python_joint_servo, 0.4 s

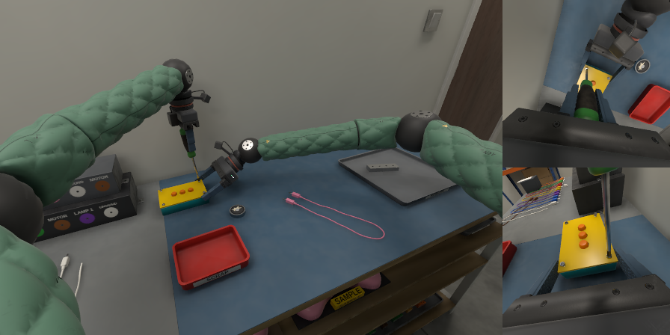R joints 94 34 -102 86 -33 33 -63, 911 25 33, 13 87 -47, 99 -15 -1, 100. L joints 103 18 -91 66 100 -97 -40, 950 29 178, 0 0 -100, -100 -2 0, 29. Torso joints 455. Base. Camera 267 210 487, 74 -44 -51, -53 -85 -4
right.servo_j([1.633, 0.598, -1.784, 1.506, -0.583, 0.579, -1.106])
right.gripper.move(0.100)
left.servo_j([1.797, 0.320, -1.585, 1.158, 1.737, -1.698, -0.705])
left.gripper.move(0.029)
torso.move(0.455)
base.move(0.000, 0.000, 0.000)

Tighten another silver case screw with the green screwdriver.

right.servo_j([1.631, 0.598, -1.782, 1.504, -0.582, 0.581, -1.111])
right.gripper.move(0.088)
left.servo_j([1.789, 0.317, -1.575, 1.153, 1.728, -1.705, -0.857])
left.gripper.move(0.010)
